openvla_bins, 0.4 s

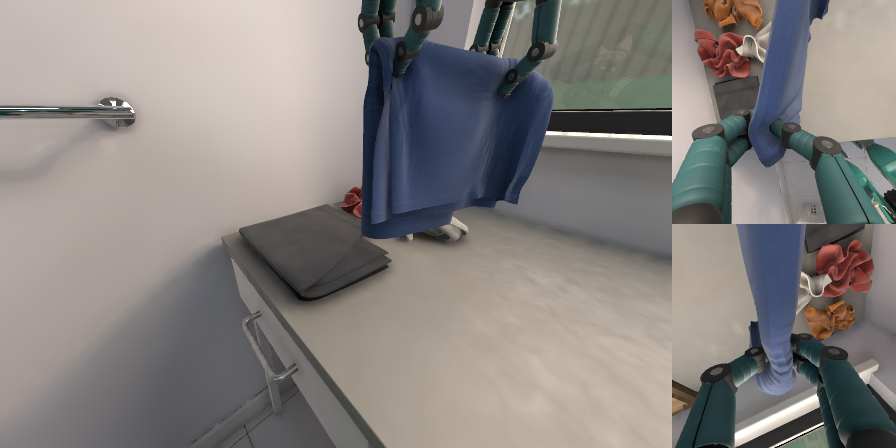R 232 -206 326, 12 72 69, -36 -62 70, 4, tips 0 -18 145, 12 2 146, -12 4 147. L 76 -179 252, 15 73 66, 45 55 -70, 0, tips 0 -8 141, 12 -24 146, -12 -24 146. Base. Head 20 26. Camera 1070, 0 -90 -44

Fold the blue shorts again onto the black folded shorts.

112 124 135 148 159 162 0 128 128 128 128 128 128 128 128 128 104 111 164 145 155 154 0 128 128 128 128 128 128 128 128 128 128 128 128 128 128
